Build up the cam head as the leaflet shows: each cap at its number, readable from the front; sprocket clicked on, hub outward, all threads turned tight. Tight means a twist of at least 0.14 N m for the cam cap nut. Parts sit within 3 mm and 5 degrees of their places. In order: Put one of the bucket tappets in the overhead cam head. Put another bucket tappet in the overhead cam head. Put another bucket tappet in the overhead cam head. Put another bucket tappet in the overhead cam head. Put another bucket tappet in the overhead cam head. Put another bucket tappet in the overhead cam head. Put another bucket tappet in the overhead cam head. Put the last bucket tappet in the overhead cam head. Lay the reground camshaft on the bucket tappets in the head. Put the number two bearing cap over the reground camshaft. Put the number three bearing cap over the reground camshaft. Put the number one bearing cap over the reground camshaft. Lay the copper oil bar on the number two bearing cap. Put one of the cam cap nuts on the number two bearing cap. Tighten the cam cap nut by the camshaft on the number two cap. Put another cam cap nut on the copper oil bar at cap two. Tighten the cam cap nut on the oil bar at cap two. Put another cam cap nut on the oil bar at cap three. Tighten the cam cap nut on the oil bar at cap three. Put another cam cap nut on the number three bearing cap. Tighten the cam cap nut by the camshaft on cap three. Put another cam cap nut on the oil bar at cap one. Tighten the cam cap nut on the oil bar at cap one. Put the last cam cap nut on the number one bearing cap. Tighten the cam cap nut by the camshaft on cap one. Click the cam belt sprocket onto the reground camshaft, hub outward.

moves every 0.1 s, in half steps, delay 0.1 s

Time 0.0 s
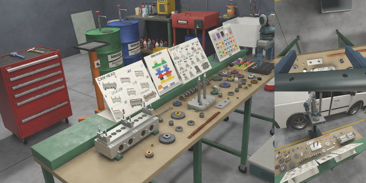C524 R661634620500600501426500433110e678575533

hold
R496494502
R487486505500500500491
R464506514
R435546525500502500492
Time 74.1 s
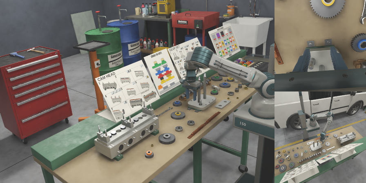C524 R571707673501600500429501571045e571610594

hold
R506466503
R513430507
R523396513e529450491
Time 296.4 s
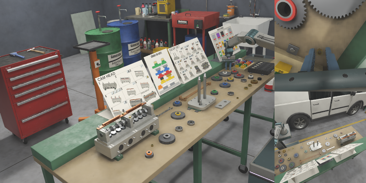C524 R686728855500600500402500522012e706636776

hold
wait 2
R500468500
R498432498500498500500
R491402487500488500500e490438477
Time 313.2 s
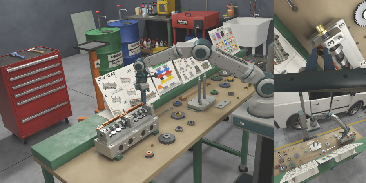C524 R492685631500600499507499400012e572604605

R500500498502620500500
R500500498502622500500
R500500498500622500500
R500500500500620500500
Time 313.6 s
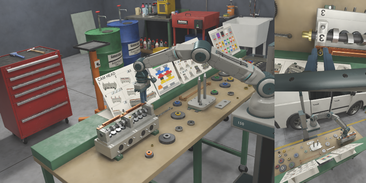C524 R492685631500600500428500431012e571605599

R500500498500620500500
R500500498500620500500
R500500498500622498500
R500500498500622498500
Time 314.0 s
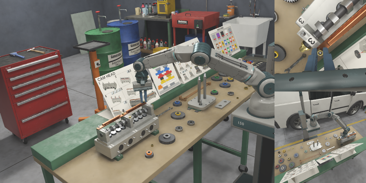C524 R492685631500600500401500510012e570607595

R500500498500620500500
R500500498500620500500
R500500498500608500500
R500500498500584500500
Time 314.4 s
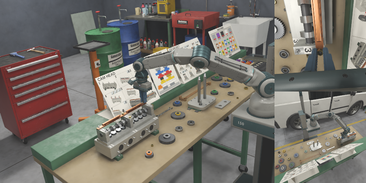C524 R491685631500600500441500581012e568609591

R500500496500554500510
R500500496500526500508
hold
hold
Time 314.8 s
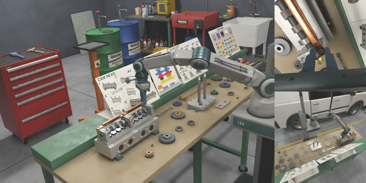C524 R491685630500600500463500593020e568610590

R500500502500486498500
R500500504500464500500
R502500504500432500500
R502498502500404500500
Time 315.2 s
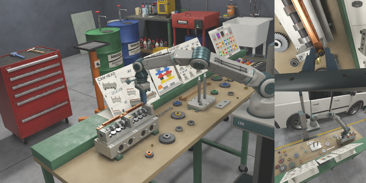C524 R491685631500600500441500581020e568609591

R500500500500386500500
R500500500500380500500
R500498500500378500500
R500498500498378500500
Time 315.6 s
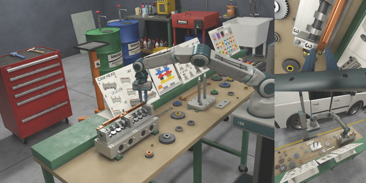C524 R492685631500600500400500509020e570607595

R500500500498380500500e504494517
R500500502500380500500
R500500498500378500500
R502500500498378500500
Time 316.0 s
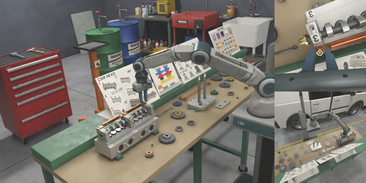C524 R491685631500600500429500430020e571605599

R500500500498380500500
R500500500500380500500
R500498500500378502500
R502498500500378500500
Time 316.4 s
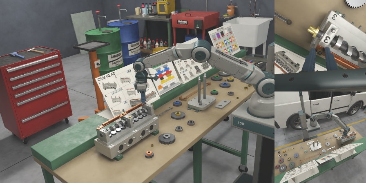C524 R491685630500600500508500400020e572604604

R502500502500380500500
R500502500500380500500
R500500500498380500500
R502500502500380500500
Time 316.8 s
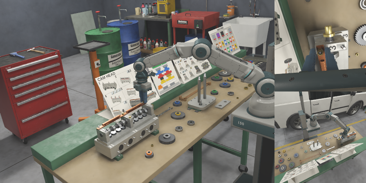C524 R491685631500600500581500442020e574603609

R500500500500378500500
R500500500500378500500
R500500500500380500500
R502500500498380500500
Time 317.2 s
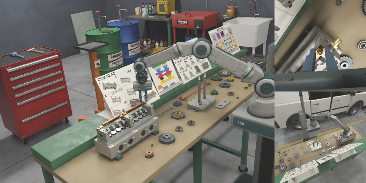C524 R491685631500600500597500525020e575604614

R502500500498392500500
R500500502500416500500
R500500500500446500500
R500500500500474500500
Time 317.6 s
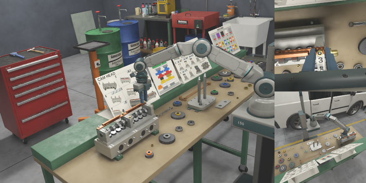C524 R491685631500600500564500577020e576604617

hold
hold
hold
R500498500500502500480
hold
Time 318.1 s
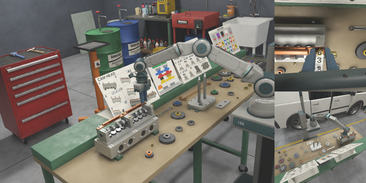C524 R491685630500600500562500579013e576604618

hold
hold
R502500502500514500500
R502500502500536500500
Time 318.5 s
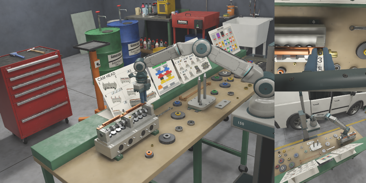C524 R491685630500600500564500577012e576604617

R502500502502566500500
R502500502502596500500
R502500502502616500500
R502500502500620500500
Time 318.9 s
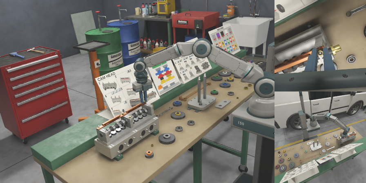C524 R491685631500600500597500524012e575604614

R500500500500620500500
R500498500502622498500
R500498500502622498500
R500498500500620500500
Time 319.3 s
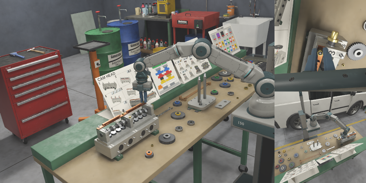C524 R491685631500600500581500441012e574604609

R500498500500620500500
R500498500502620500500
R498498500502622500500
R498498498500622500500
